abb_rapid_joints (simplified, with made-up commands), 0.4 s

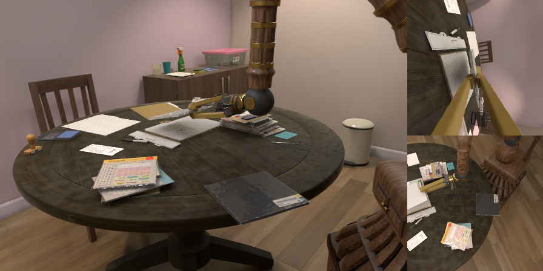R joints 11 40 139 -155 73 89, 811 -280 814, 79 -56 -26, 21 -15 97, 7. Camera 527 894 1131, 20 -92 -33, -98 -20 -3
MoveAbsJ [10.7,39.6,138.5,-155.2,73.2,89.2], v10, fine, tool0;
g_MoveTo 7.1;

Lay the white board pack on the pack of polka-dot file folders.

MoveAbsJ [11.5,39.9,138.0,-156.0,73.0,89.2], v30, fine, tool0;
g_MoveTo 0.0;
